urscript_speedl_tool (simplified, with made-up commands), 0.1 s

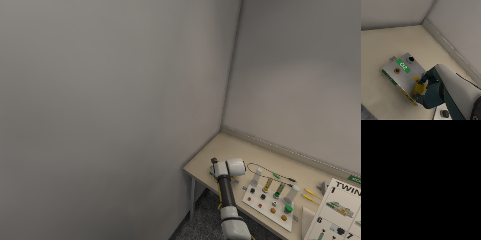R 282 668 514, 0 100 0, 46 0 89, 10, tips 11 30 124, 16 66 126, 7 44 70, -10 41 62, -22 41 56. Base. Camera 719, 0 49 87, 100 0 0

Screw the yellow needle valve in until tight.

speedl(in_tool([0.000, 0.000, 0.000, 0.00, 0.00, 0.00]), a=5)
rq_move(213)
set_thumb([0.005, -0.025, 0.001])
set_index([0.003, 0.025, 0.001])
set_middle([0.000, 0.000, 0.000])
set_ring([0.000, 0.000, 0.000])
set_little([0.000, 0.000, 0.000])
set_base([0.000, 0.000, 0.00])
